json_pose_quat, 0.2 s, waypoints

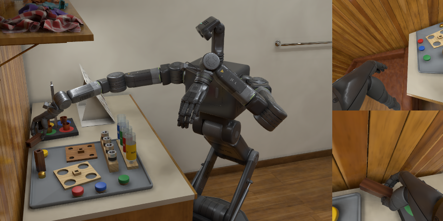R 628 -651 869, 31 10 -95, 30 -95 0, 25, tips 15 28 124, 24 67 125, 7 67 125, -10 41 57, -22 41 52. L 499 148 1135, -1 0 -100, -100 0 1, 96, tips 15 12 123, 21 -106 124, 4 -106 125, -13 -107 122, -28 -104 102. Base. Camera 1539 786 1665, -75 -54 -38, -59 81 1
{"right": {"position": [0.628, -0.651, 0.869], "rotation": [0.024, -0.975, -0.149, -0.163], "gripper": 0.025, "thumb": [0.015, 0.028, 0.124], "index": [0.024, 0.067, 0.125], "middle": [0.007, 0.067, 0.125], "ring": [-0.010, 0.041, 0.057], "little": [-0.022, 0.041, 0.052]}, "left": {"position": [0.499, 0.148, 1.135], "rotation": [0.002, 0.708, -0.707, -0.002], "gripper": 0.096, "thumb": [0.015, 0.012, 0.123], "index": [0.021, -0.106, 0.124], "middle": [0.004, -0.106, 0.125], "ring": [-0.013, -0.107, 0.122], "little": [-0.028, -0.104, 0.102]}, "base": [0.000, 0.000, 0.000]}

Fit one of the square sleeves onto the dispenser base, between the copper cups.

{"right": {"position": [0.620, -0.650, 0.913], "rotation": [0.018, -0.979, -0.180, -0.095], "gripper": 0.010, "thumb": [0.017, 0.050, 0.118], "index": [0.023, 0.057, 0.123], "middle": [0.006, 0.055, 0.121], "ring": [-0.011, 0.042, 0.056], "little": [-0.021, 0.041, 0.051]}}
